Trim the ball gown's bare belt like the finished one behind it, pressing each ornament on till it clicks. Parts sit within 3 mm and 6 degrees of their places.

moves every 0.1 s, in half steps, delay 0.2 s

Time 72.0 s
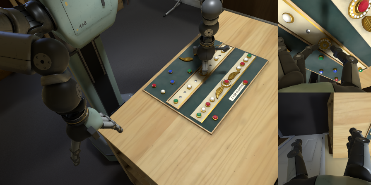C551 R448642318499600501569500572126t500425645i523574647m500574647r477574647e378550338 L550695430500600500485500401029t500524645i523397629m500477647r477397629e553591497

L498500502t500495500m500506500
Lt500495500m500506500
L498500502t500495500m500506500
Lt500495500m500505500
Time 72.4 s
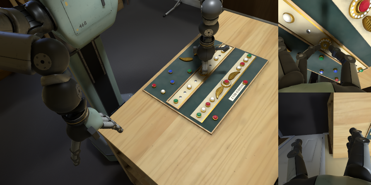C551 R448642318499600501569500572126t500425645i523574647m500574647r477574647e378550338 L550695430500600500485500401018t500519645i523397629m500483647r477397629e553592497

L498502500t500499499m500502499
L498510500t500485494i500503503m500522489r500502501
L498520502t500499500i500500501m500501500r500500499
L498528502t500496499i500501501m500505498r500501500
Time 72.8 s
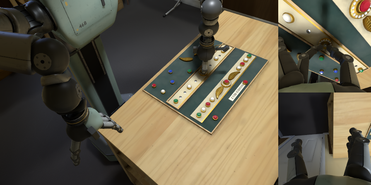C551 R448642318499600501569500572126t500425645i523574647m500574647r477574647e378550338 L549696430500600500485500401008t500514645i523397629m500489647r477397629e553592497

L499538504t500489495i500502502m500517491r500503503e501512487
L499538506t500492497i500505504m500515493r500503503
Lt500497500m500510497r500504504
Lt500501502m500504500r500506505
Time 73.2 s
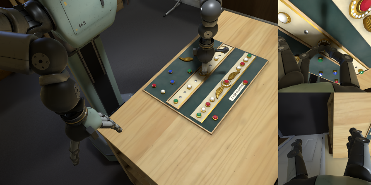C551 R447641318500600501569500572126t500425645i523574647m500574647r477574647e379550337 L549698430501600499485499401000t500508642i523400631m500493644r477400631e553592496

Li500502501
L500534510i500502501r500503502
L500520510t500505502i500499499m500500501r500499499
L500506510t500511503i500495496m500491502r500494495
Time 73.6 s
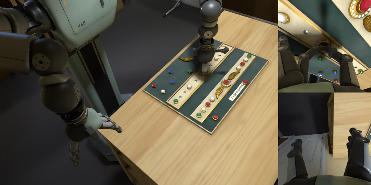C551 R447642318499600501569500572126t500425645i523574647m500574647r477574647e379550337 L549698429501600499485499401000t500508641i523404635m500493643r477405636e553592496

L500490508t500515503i500493495m500485503r500492493
L497476507t500516503i500494495m500484503
L483470508500506500500t500512502m500489502
L470474511500514500500t500506501m500495501
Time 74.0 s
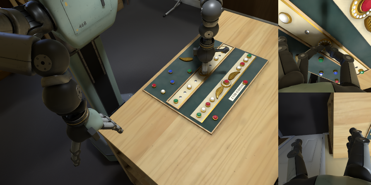C551 R448642318499600501569500572126t500425645i523574647m500574647r477574647e379550338 L550696430500600500485500401015t500517644i523399631m500484646r477400631e553591497

L454482514500522500500t500502500m500499500
L444492516500526500500
L450504515500524500500
L459514511500520500500
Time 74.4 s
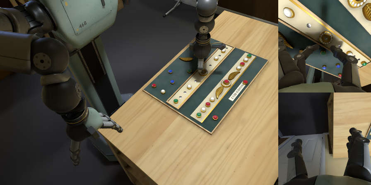C551 R448641318499600501569500572126t500425645i523574647m500574647r477574647e378550338 L542692433500600500473500404030t500525645i523397629m500477647r477398629e553589499

L471512508500514500500
L483506506
L493502504500502500500
hold
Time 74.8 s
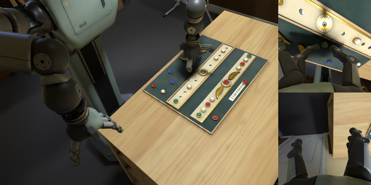C551 R448642318499600501569500572126t500425645i523574647m500574647r477574647e378550338 L534694435500600500461500408029t500524644i523397629m500478647r477398629e553591499

hold
L498500500
hold
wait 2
L498516502
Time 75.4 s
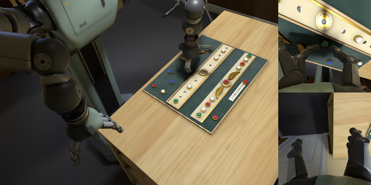C551 R448642318499600501569500572126t500425645i523574647m500574647r477574647e378550338 L534694435500600500460500408029t500524644i523397629m500478647r477398629e553591498

L498530502t500499500m500502500
L498532502t500496500m500505500
L498524500e502504489
L498512500500500500500m500505500e499502488
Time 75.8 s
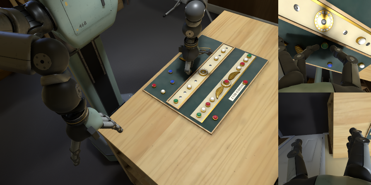C551 R448642318499600501569500572126t500425645i523574647m500574647r477574647e378550338 L534699435500600500460500408027t500524644i523397629m500479647r477398629e553594497

Lt500496500m500505500
L498506502
L498504502m500505500
Lt500496500m500505500
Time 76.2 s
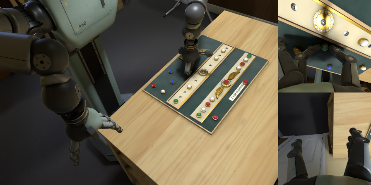C551 R448642318499600501569500572126t500425645i523574647m500574647r477574647e378550338 L534700434500600500460500408020t500520644i523397629m500482646r477398629e553593496

Lt500499500i500501501m500502499r500500501
Li500503502r500501501
Li500504503r500503503
Lt500501500i500503503r500504504
hold
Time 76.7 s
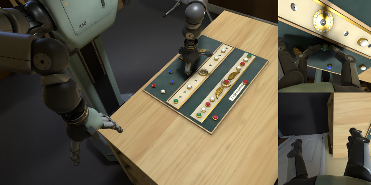C551 R448642318499600501569500572126t500425645i523574647m500574647r477574647e378550338 L534700434500600500460500408019t500519645i523398630m500483646r477398629e553593497

hold
L499498504i500502502m500502500r500500499
L498492502
L498480502t500499500i500500499r500499499
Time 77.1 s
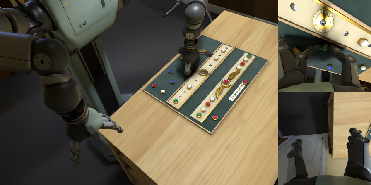C551 R448642318499600501569500572126t500425645i523574647m500574647r477574647e378550338 L534700435500600500460500408019t500520644i523401632m500483646r477401633e553593497

L503468504500498500500m500501500r500501501
L517462513500488500500
L536462527500474500500
L560476543500458500500
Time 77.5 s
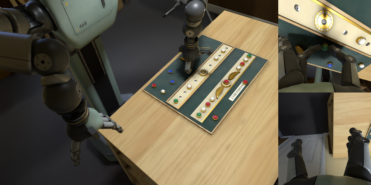C551 R448642318499600501569500572126t500425645i523574647m500574647r477574647e378550338 L534696435500600500461500408020t500521645i523403634m500483646r477401632e553592498

L579490555500444500500
L586498560500440500500e490500557
L588500559500440500500e489502553
L588500557500440500500e490508547
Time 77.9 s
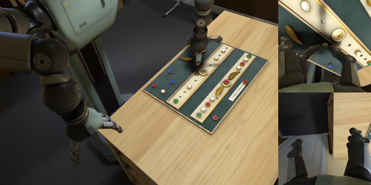C551 R448642318499600501569500572126t500425645i523574647m500574647r477574647e378550338 L549691445500600500496500400020t500520645i523405636m500483647r477402633e551590514

L586498558502440500500e491508537
L586498558502440498500e493504524
L584500558500440498500
L572502548500450498500
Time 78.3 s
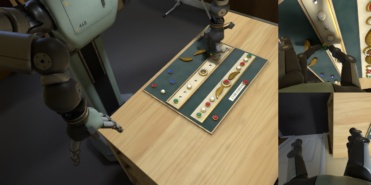C551 R448641318499600501569500572126t500425645i523574647m500574647r477574647e378549337 L569691457499600500540501409020t500520645i523405636m500483647r477402633e549592523

L555506537500460500500
L534506526502474500500
L517504515502486498500
L507500505500494498500
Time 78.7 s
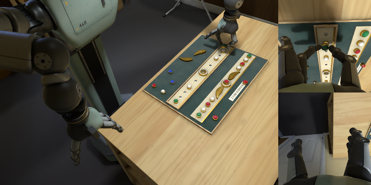C551 R448641318499600501569500572126t500425645i523574647m500574647r477574647e378549337 L583692466499600500568500427020t500520645i523405636m500483647r477402633e548593525

L500498502
hold
hold
hold
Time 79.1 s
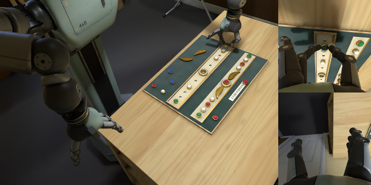C551 R448642318499600501569500572126t500425645i523574647m500574647r477574647e378549337 L585693468500600500573500431020t500520645i523405636m500483647r477402633e548593526

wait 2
L503512505
L506524511500502500500
L504524509
L501516504
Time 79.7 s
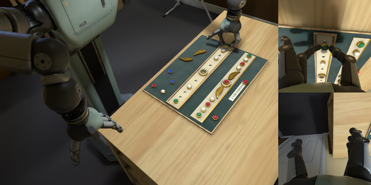C551 R448642318499600501569500572126t500425645i523574647m500574647r477574647e378549337 L586696469500600500572500431020t500520645i523405636m500483647r477402633e548594525

L498508500
hold
L498500500m500502499
hold
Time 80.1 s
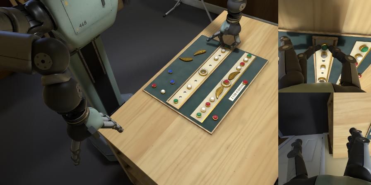C551 R448642318499600501569500572126t500425645i523574647m500574647r477574647e378549337 L587699470500600500572500431019t500520644i523405636m500483647r477402633e548595525

hold
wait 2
Li500497498m500501500
L498496500t500499500i500499500m500501500
Lt500501500m500499500
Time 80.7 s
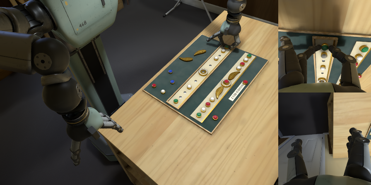C551 R448642318499600501569500572126t500425645i523574647m500574647r477574647e378549337 L587699470500600500572500431019t500520644i523405636m500483646r477402633e548595525

hold
Lt500502500m500498500
L496496503t500499500i500492493m500501500r500495496
L496482503t500496500m500504500
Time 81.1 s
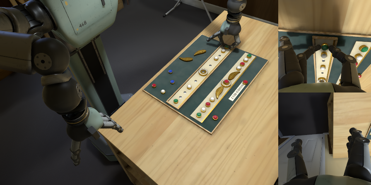C551 R448642318499600501569500572126t500425645i523574647m500574647r477574647e378549337 L587698470500600500572500431021t500521645i523406636m500482646r477402633e548595525

L498472500
L498478500t500496500m500504500
Lt500496500m500504500
Lt500496500m500504500
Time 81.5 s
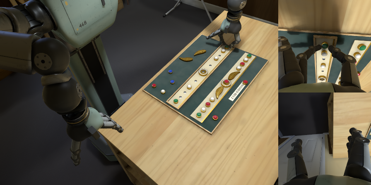C551 R448642318499600501569500572126t500425645i523574647m500574647r477574647e378549337 L587696470500600500572500431016t500519645i523401633m500485646r477398629e548594526

L498498500t500496500m500504500
Lt500496500
L498500500t500487494i500498498m500520490r500502501
L498510500t500500501i500497497m500501500r500501500
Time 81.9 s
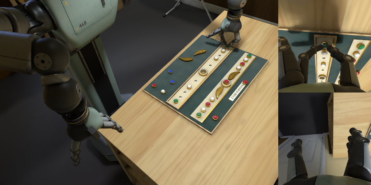C551 R448642318499600501569500572126t500425645i523574647m500574647r477574647e378549337 L587695470500600500572500431008t500514645i523401632m500489646r477397629e548594526

L496522501t500498500m500504499
L498530500t500500501i500499499m500499501r500504503
L498538500t500496498i500501500m500504499r500502502
L498538500t500488495i500502501m500513495r500503503
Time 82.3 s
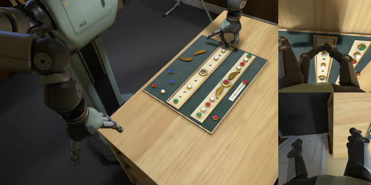C551 R448641318499600501569500572126t500425645i523574647m500574647r477574647e379549337 L587697470500600500572500431000t500511644i523402633m500496643r477399630e548595525

Lt500482491i500503502m500523489r500505504
Lt500476486i500502502m500530482r500506505
Lt500481491i500501501m500524488r500506505
L495530505t500484493i500498499m500521491r500505504
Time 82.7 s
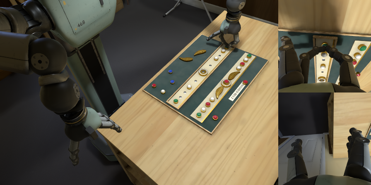C551 R447642318499600501569500572126t500425645i523574647m500574647r477574647e379550337 L587697470501600499572499431000t500509642i523408638m500497640r477403634e548595525

L495516505t500492496i500497498m500512496r500501500
L495502505t500505501i500496497m500494504r500494495
Re500502500 L495488505t500515502i500490492m500480506r500489492e500488498
L493474504500498502500t500514502m500478506
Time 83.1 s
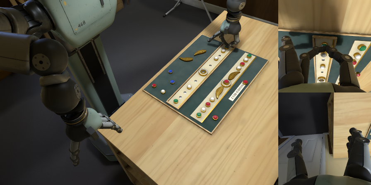C551 R448642318499600501569500572126t500425645i523574647m500574647r477574647e379550337 L587697470501600500572499431000t500510642i523408638m500498640r477408638e548595525

L482468500500484500500i500493494m500480505
L470474494500468500500m500491502r500498498
L455484489500450500500m500497501
L446490487502436500500
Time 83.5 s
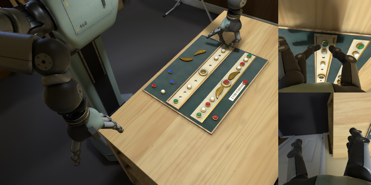C551 R448641318499600501569500572126t500425645i523574647m500574647r477574647e378550337 L585693470500600500578500437028t500523644i523398630m500477646r477398630e547593528

L442496486502430500500
L440498486500430500500t500501500
L438498487500428500500
L438498487500428500500
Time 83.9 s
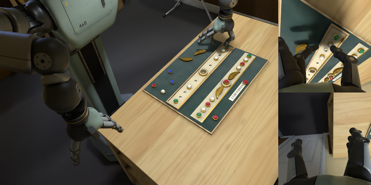C551 R448641318499600501569500572126t500425645i523574647m500574647r477574647e378550337 L575691467500600501596500473031t500524645i523398629m500476647r477398629e546594529

L439498484500428500500e504498497
L440500486500428500500e503496493
L442500486500430500500
L440498486500430500500
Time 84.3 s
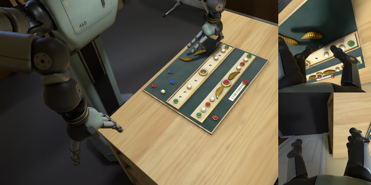C551 R448641318499600501569500572126t500425645i523574647m500574647r477574647e378550337 L560691463500600501594500533032t500525645i523397629m500476647r477398629e546595530

L439498484498428500500
L440500486498426500500
L438500487500426500500
L440502486500430500500e509500476
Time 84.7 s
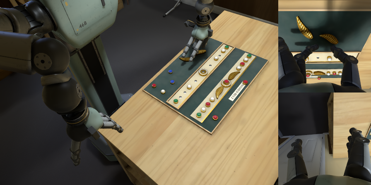C551 R448641318499600501569500572126t500425645i523574647m500574647r477574647e378550337 L547691460500600500564500577032t500525645i523397629m500476647r477398629e547596529

L448510488500440500500e511500475
L461514490500452500500
L474512493500468500500
L485506497498482500500
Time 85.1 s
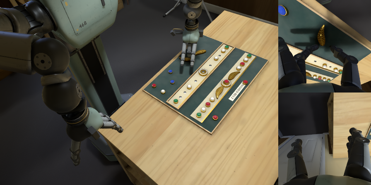C551 R448641318499600501569500572126t500425645i523574647m500574647r477574647e378550337 L535693457500600501521499598032t500525645i523397629m500476647r477398629e549596523

L492502500
L496500501500498500500
hold
hold
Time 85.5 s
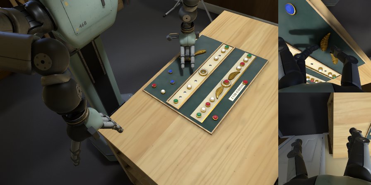C551 R448642318499600501569500572126t500425645i523574647m500574647r477574647e378550337 L533694456500600500509500600032t500525645i523397629m500476647r477398629e549597522

L498498502
hold
hold
hold
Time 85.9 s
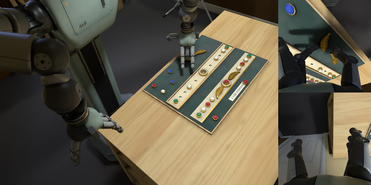C551 R448642318499600501569500572126t500425645i523574647m500574647r477574647e378550337 L533694456500600500509500600032t500525645i523397629m500476647r477398629e549597522

L498516500
L496530499t500499500m500502500
L496532499500498500500t500496500m500506500
L498524502
L498512502t500496500m500506500
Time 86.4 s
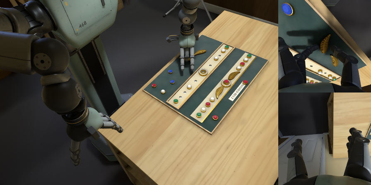C551 R448642318499600501569500572126t500425645i523574647m500574647r477574647e378550337 L532698456500600500509500600031t500525645i523397629m500476647r477398629e549599522

L499506504500500500500t500496500m500505500
Lt500496500
L499504506t500495500m500505500
Lm500505500
